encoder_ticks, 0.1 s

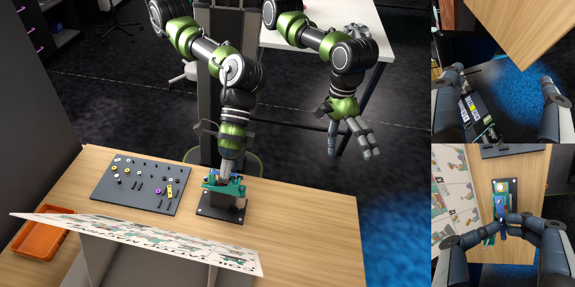R joints -43 19 77 -33 -66 -132, 540 113 1001, 8 -4 -100, -100 2 -8, 7, tips 0 -12 129, 12 12 131, -12 12 131. L joints 29 -16 118 0 -97 0, 413 404 1008, 61 33 -72, -63 -34 -69, 126, tips 0 75 145, 12 -74 147, -12 -74 147. Torso joints 816. Base. Camera 952 165 1533, -68 -13 -72, -20 98 1
1562,2268,2928,1669,1294,550,7,0,-12,129,12,12,131,-12,12,131,2376,1861,3389,2047,940,2045,126,0,75,145,12,-74,147,-12,-74,147,816,0,0,2048

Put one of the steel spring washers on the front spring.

1562,2268,2943,1673,1282,541,7,0,-13,129,12,12,130,-12,12,131,2376,1861,3389,2047,940,2045,126,0,75,145,12,-74,147,-12,-74,147,816,0,0,2048
